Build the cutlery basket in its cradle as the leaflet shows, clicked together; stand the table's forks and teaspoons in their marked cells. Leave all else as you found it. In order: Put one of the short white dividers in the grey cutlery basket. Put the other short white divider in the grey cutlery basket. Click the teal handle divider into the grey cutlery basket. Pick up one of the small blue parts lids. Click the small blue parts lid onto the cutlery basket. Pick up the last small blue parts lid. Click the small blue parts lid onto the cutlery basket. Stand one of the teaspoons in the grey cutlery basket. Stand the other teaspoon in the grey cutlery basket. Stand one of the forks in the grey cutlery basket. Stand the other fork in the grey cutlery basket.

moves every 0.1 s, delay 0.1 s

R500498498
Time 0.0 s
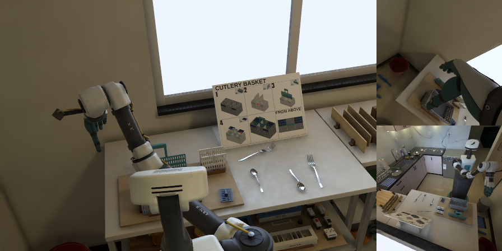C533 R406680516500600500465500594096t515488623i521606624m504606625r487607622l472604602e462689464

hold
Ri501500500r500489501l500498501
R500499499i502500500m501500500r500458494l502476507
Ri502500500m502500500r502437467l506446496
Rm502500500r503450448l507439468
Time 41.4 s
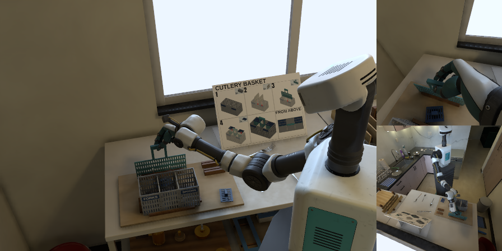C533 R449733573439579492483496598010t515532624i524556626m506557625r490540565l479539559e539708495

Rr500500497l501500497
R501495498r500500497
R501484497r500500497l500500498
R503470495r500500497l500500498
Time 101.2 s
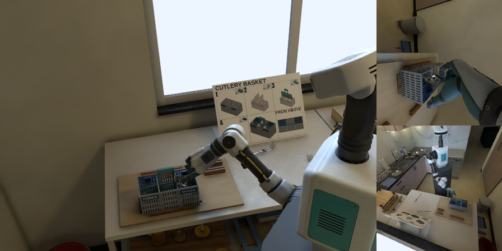C533 R484734530455576548432505427069t515490624i515604624m507543574r490541566l479539559e569728477

hold
hold
R510494506498504500500t500510502i500484501
R521490516496509500500t500511501i500481497
R533489526492515502500t500513500i500484494
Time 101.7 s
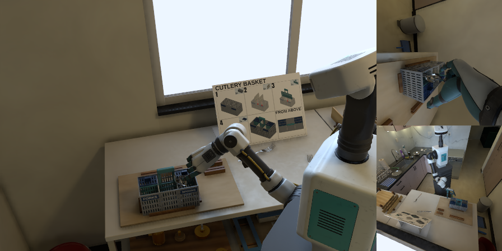C533 R486733532457577548429504430061t515493624i515596625m507543574r490541566l479539559e570728478

R541492533488520503500t500510496i501486483
R545494538486524503500t500510491i501494490
R543497538485526503500t501512484i501497493
R541500539485526503500t501510487i500500498
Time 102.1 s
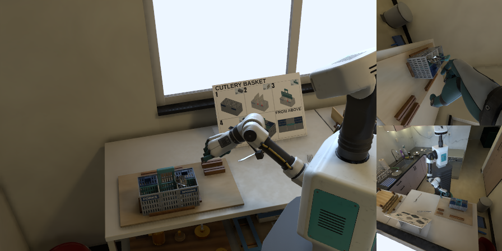C533 R504731547468583545411491455038t515508618i516579610m507543574r490541566l479539559e592727493

R540503541485526503500t500504501i501495497m500500499l500501500
R540507543485527503500t499497503i500499498m499500500
R539511543485527504500t499499499i500501500
R538515542485527504500t500505494i500497499m500500499r500500499l501500499
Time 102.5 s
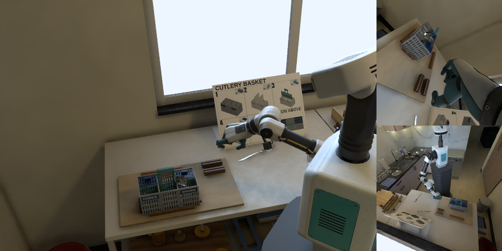C533 R522734564480591536402480494032t516513614i516577608m506543574r490541566l478539559e618715508

R538519542484527503500t500502495i499500500m501500500r500499500l501500501
R536523540485527503500t499501500i500497499l501500500
R535526539485527503500t500499498i500502500m500500501l500500501
R536528538485527503500
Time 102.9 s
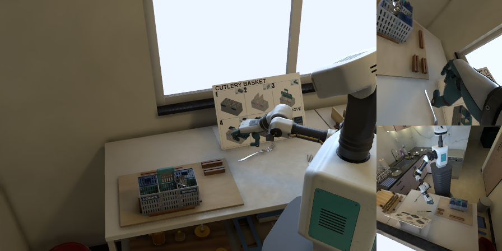C533 R538743581486597521409479537028t515516609i516576607m507543574r490540566l479539559e630703514

R536529538485527502500
R536530538485526502500
R535530537485526503500
R533529535486525503500
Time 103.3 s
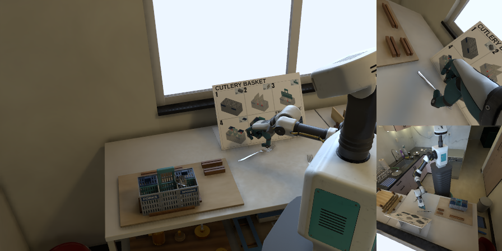C533 R554756597486599503431488572029t516516607i516577607m506543575r490540566l479539560e630702516

R529525530488522502500
R521520521492516501500
R512515512495510500500
R504507504498504500500
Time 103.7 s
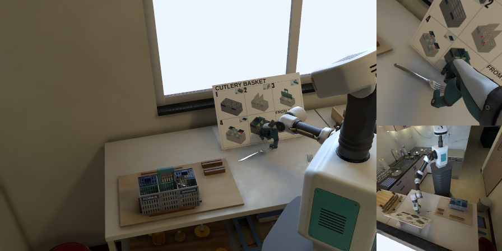C533 R565766608481598492455498589029t516516607i516577607m506543575r490540566l479539560e621704518

hold
hold
hold
R498509497t500505499i500495500
R496520497
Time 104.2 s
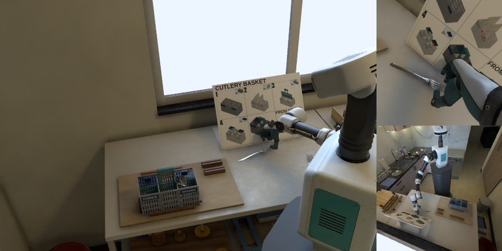C533 R566768609481598492456499590029t516516607i516577607m506543575r490540566l479539560e619705518

R496522497t501505500
R498517498t501503500i501495500
R499509498
Ri500495500
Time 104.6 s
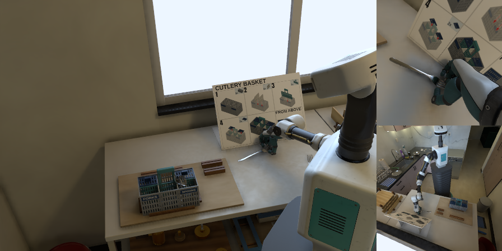C533 R565777608481598491456500590021t517522606i517572607m506543575r490540566l479539560e613708517

Rt500501500i500496500
Rt500503500i500496500
Rt500504500i500496500
Rt501504500i501496500
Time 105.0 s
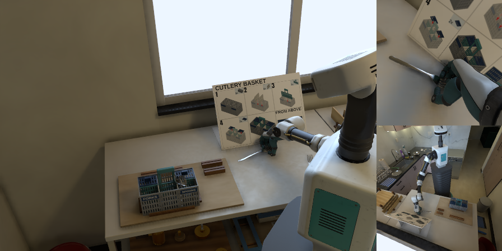C533 R565777608481598492456499590016t517524606i517566607m506543575r490540566l479539560e612709517

Rt501504500i501495500
Rt501504500i501495500
Rt499500500i500499500
Rt500503499i500497498m500500498r500501499l500500499
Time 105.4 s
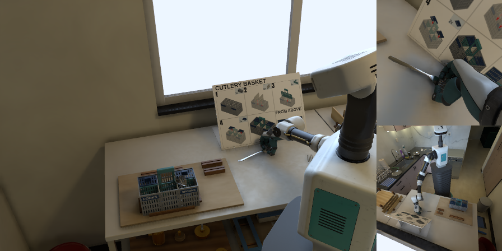C533 R565777608481598492456499590011t518527607i518562608m506543575r490540566l479539560e612709517

Rm500500497r500500497l500500497
Rt501505498i501495498m500500497l501500497
R499497498500499499500t500505498i501493498m500500497r500500497
R493488495500497499500i501493497m500500497r500500497l501501498
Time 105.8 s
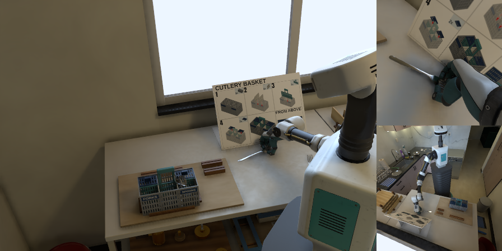C533 R565777608481598492456499590010t518528607i518563608m506544572r490540564l479539557e612709517

R485478490501494499500t500506497i501492497m500500497l500500498
R473471482503488499500i502491496m500500497r500500497l500500498
R463469475503483499500t500507496m500500497l500500498
R457468472504481499500
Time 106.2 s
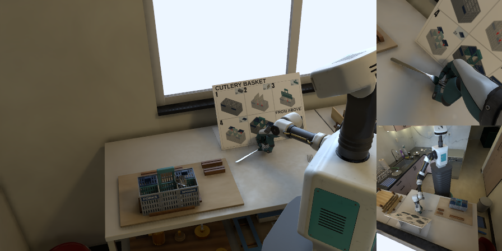C533 R559771604484598492448499586010t518529607i518563608m506544568r490540561l479540555e615708517

R455468471505480499500t500508496i502490495m500500497r500501498l500501498
R454469471506480500500
R454469471506480500500
R455470471506480500500i501489494m500501498r500501498l500501499
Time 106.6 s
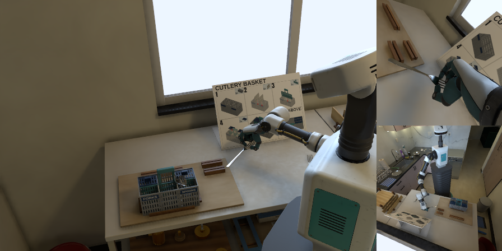C533 R540758593487599495426494567010t518529607i519563609m506544565r490541558l478541553e613710516

R455470471507480501500
R454471470507479502500
R455471470508479502500t500509495r500501499l500500499
R454471469509479502500
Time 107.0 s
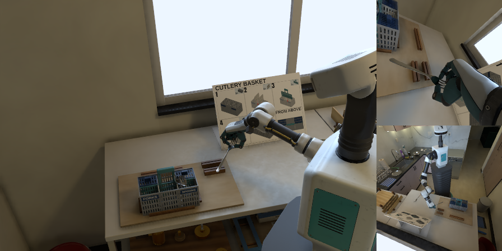C533 R521746582488599501410488542010t518529607i518563608m506545563r490541557l478542552e603714514

R455473470510480502500
R455474470510480503500
R455474469511479504500
R455474468512479505500
